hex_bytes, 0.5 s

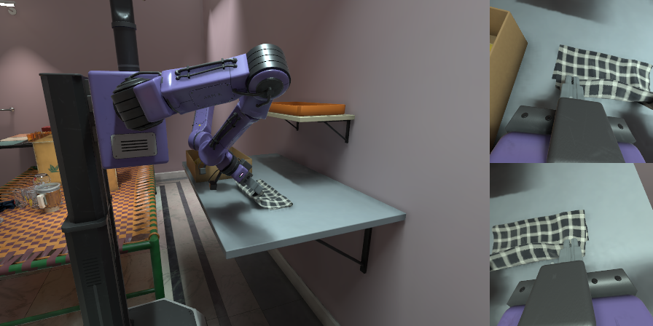R 43 322 853, 68 68 26, 36 0 -93, 2. L -29 323 1042, 68 69 26, 36 0 -93, 2. Base. Camera 1191, 0 26 97, 100 1 0

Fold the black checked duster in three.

9507FB94280A5107FAFE494E7F49407FD4F77F7FFF800800800
